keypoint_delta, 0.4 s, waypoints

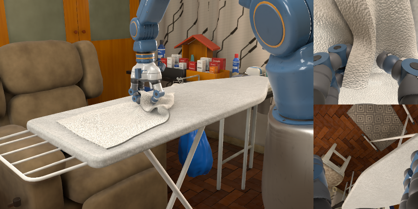R 399 87 934, 0 100 0, -100 0 0, 115, tips 0 -72 116, 15 70 117, -15 70 117. L -33 260 983, 3 100 -2, 78 -3 -62, 26, tips 0 26 114, 15 -21 116, -15 -23 116. Camera 1179, 0 28 96, 100 1 0

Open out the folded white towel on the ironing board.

R500500500 L502499498496500503504499497t500497502i500504502m500505502
